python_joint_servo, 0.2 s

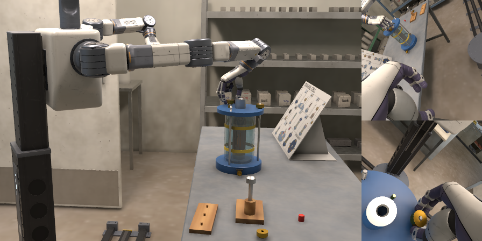R joints 93 14 -98 31 125 -115 -131, 615 -178 251, -1 1 -100, -90 44 1, 25, tips 15 26 125, 24 66 126, 6 66 125, -10 40 66, -21 39 59. L joints 110 53 -114 45 140 -102 -101, 565 457 332, 0 0 -100, 11 99 0, 39, tips 15 -20 125, 23 -73 125, 7 -74 125, -10 -40 66, -21 -39 59. Torso joints 734. Base. Camera -369 -1624 577, 46 86 -23, 88 -47 0
right.servo_j([1.623, 0.244, -1.711, 0.545, 2.189, -2.009, -2.292])
right.gripper.move(0.025)
right.move_thumb(0.015, 0.026, 0.125)
right.move_index(0.024, 0.066, 0.126)
right.move_middle(0.006, 0.066, 0.125)
right.move_ring(-0.010, 0.040, 0.066)
right.move_little(-0.021, 0.039, 0.059)
left.servo_j([1.927, 0.918, -1.992, 0.783, 2.446, -1.785, -1.761])
left.gripper.move(0.039)
left.move_thumb(0.015, -0.020, 0.125)
left.move_index(0.023, -0.073, 0.125)
left.move_middle(0.007, -0.074, 0.125)
left.move_ring(-0.010, -0.040, 0.066)
left.move_little(-0.021, -0.039, 0.059)
torso.move(0.734)
base.move(0.000, 0.000, 0.000)

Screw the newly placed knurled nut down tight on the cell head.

right.servo_j([1.664, 0.221, -1.837, 0.530, 2.270, -2.009, -2.357])
right.move_thumb(0.015, 0.024, 0.125)
right.move_index(0.025, 0.066, 0.125)
right.move_middle(0.006, 0.062, 0.125)
right.move_ring(-0.010, 0.041, 0.066)
left.servo_j([1.934, 0.912, -1.991, 0.773, 2.447, -1.795, -1.757])
left.move_index(0.023, -0.074, 0.125)
left.move_little(-0.021, -0.039, 0.058)
torso.move(0.729)
